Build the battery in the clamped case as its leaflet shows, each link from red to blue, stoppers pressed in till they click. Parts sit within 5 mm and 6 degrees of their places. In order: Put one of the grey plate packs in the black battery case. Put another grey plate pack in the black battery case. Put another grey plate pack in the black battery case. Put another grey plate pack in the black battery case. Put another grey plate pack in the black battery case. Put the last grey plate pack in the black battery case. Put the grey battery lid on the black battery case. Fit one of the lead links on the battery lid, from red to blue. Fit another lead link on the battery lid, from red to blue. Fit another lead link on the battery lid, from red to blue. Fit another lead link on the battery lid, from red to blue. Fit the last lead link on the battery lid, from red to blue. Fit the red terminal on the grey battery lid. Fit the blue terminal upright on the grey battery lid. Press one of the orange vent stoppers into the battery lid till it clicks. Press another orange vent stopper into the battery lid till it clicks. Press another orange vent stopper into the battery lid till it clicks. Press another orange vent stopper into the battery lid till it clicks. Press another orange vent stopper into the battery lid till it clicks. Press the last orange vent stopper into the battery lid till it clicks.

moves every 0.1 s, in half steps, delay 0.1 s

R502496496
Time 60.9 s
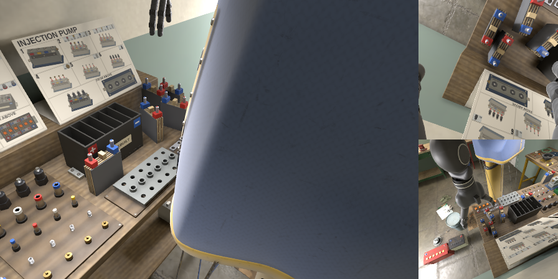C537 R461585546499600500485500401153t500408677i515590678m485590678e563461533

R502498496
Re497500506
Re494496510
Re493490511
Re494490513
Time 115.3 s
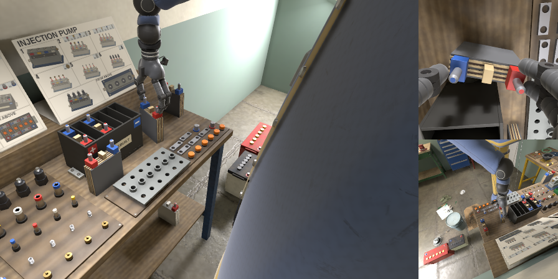C537 R456643495500600500577500436092t500437677i515545679m485558678e551505499

Rt500516499i500493498m500490499
Rt500531497i500486496m500478498
Rt500539494i500480494m500470497
Rt500534494
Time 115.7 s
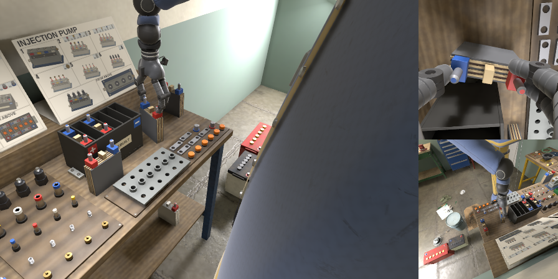C537 R456643496500600500577500436076t500445677i515531676m485557678e551505499

Rt500536493i500486497m500463495
Rm500460494
Rm500459494
hold
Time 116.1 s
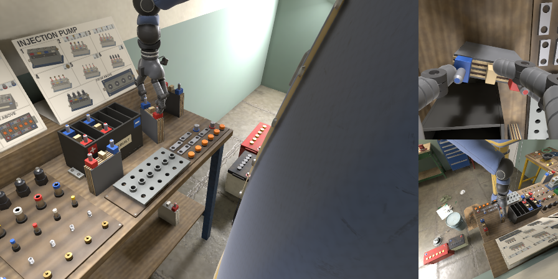C537 R456643495500600500577500436065t500450677i515514672m485560678e551505499

hold
R501494496
R501490496
R501482496
R501468496
R500446497e508478500
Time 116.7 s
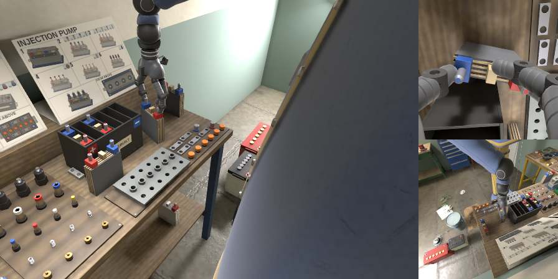C537 R456642495501600500577500436064t500451677i515513672m485561678e551505499

R500422497e511468500
R498394496e517462499
R497380494e517464499
R493382490499498499500e510466498
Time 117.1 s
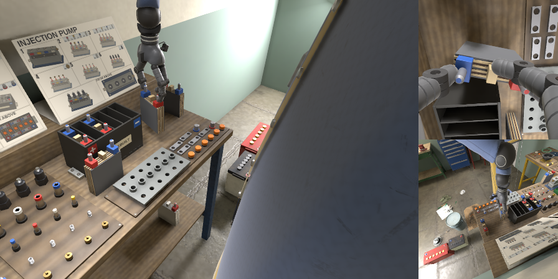C537 R456627496500600501577501436064t500451677i515513672m485561678e555499499

R487388488499496499500e498462496
R469398477499492499500t500530493m500456493e479464494
R455412464500488500500e457466491
R437432450500484500500e436466487
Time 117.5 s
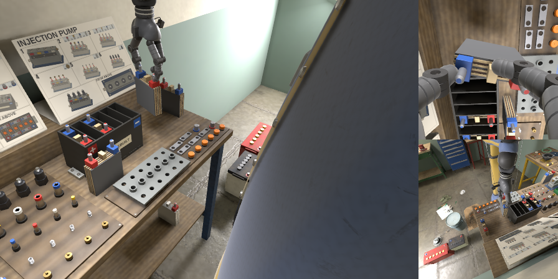C537 R452607492500600500579501439064t500451677i515513672m485561678e557491499

R424446438500480500500e420470484
R419462434500480500500e411480481
R422474434501480501500e417488481
R437488448501482501500e430492482
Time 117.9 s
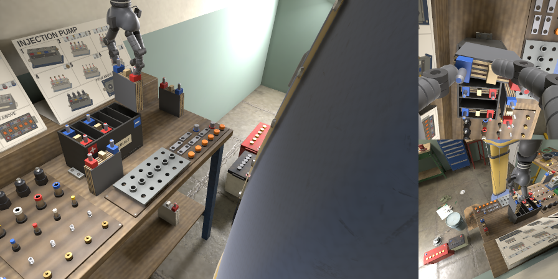C537 R437599481500600501587501450064t500451677i515513672m485561678e542485495

R451494458500486503500e446498485
R471502473499492501500e463504490
R485504484499494501500e477510495
R495504490e490510499
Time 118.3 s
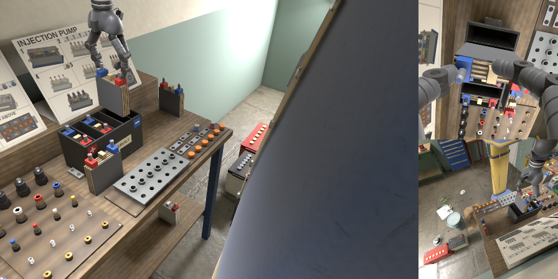C537 R427600474499600502591501458064t500451677i515513672m485561678e530483492

R500498494e493506499
Re496504499
hold
hold
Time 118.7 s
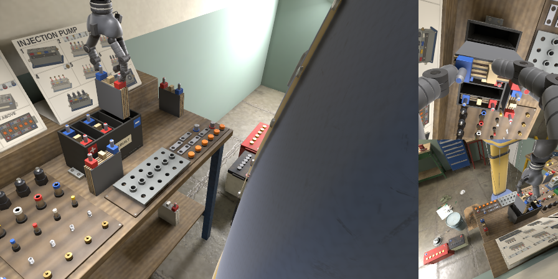C537 R427602473499600502591502459064t500451677i515513672m485561678e529484492

hold
hold
hold
hold
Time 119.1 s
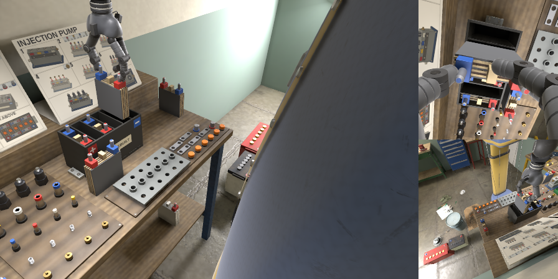C537 R427602473499600502591502459064t500451677i515513672m485561678e529484492

R501492496
R501494496
R503496497
R503496497500502500500
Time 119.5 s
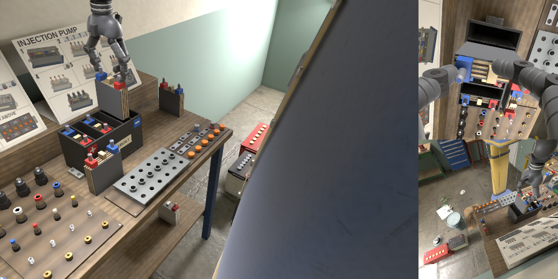C537 R427602473499600502591502459064t500451677i515513672m485561678e529485492

R503496497
R501496496
R501496496
R504496496
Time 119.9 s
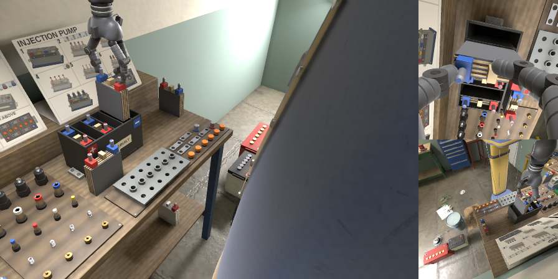C537 R427604473499600502591502458064t500451677i515513672m485561678e529485492

R505496494
R505496494
R504496496
R501498496
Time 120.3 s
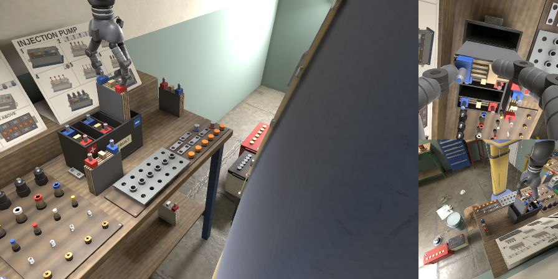C537 R427606473499600502591502458064t500451677i515513672m485561678e529486493

hold
hold
hold
hold
R501496499499500499500
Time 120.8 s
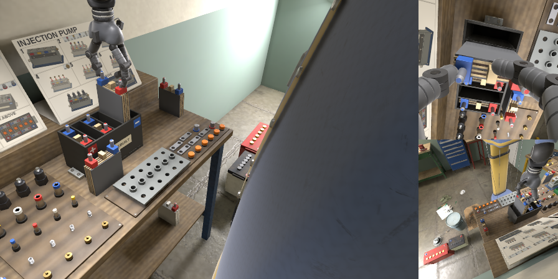C537 R427607473499600502591502458064t500451677i515513672m485561678e529487493

R501508499
R500526497
R500542497499500499500e483526498
R501558499e474532495
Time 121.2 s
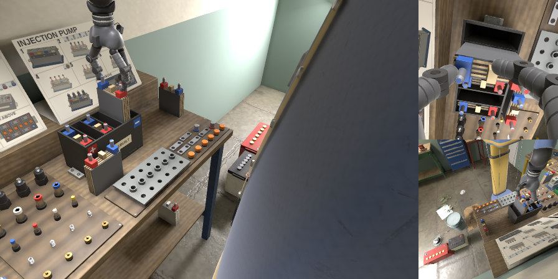C537 R427612473499600501591501459064t500451677i515513672m485561678e528489493

R501568499499500499500e476540497
R501572499499500499500e476546497
R501572499499500499500e473544494
R501562496e474540493
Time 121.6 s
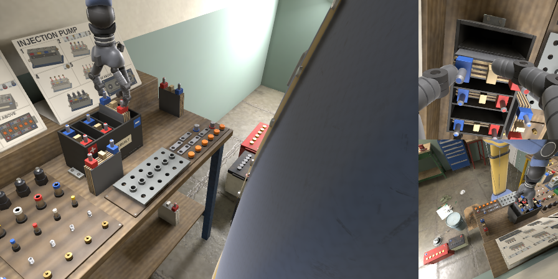C537 R426628474501600501591499459064t500451677i515513672m485561678e523496492

R501550496
R503532497
R503518497
R503504497
